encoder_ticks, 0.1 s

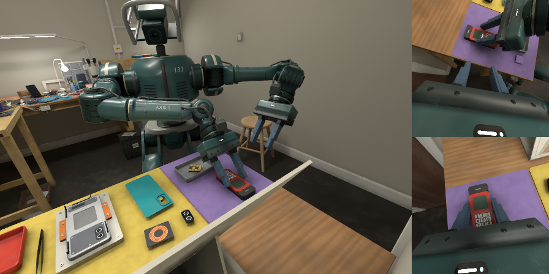R joints 89 -2 -96 79 50 -64 -110, 551 150 25, 62 26 -74, 39 -92 0, 47. L joints 90 72 -84 107 -70 61 -31, 484 255 86, 31 -54 -78, -88 -48 -1, 43. Torso joints 247. Base. Camera 956 8 360, -89 15 -44, 20 98 -6
3061,2023,951,2952,2621,1315,799,47,3067,2872,1091,3261,1248,2744,1695,43,247,0,0,2048

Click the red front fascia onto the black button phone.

3067,2023,958,2952,2631,1309,792,36,3067,2872,1091,3261,1249,2744,1695,43,247,0,0,2048
